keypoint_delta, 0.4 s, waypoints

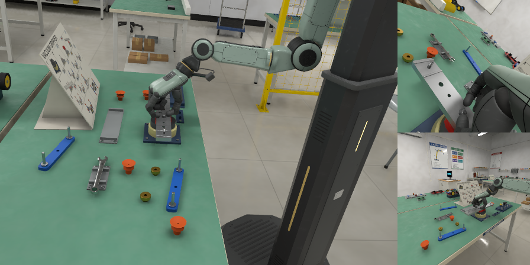R -62 548 1075, -4 100 -2, -88 -5 -46, 9, tips 22 37 128, 24 77 130, 8 52 90, -13 49 80. Base. Camera 1432, 6 48 87, 99 -11 0

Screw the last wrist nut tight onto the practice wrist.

R498499500492500502515501489t500500500i500500500m500500500r500500500 B500500500
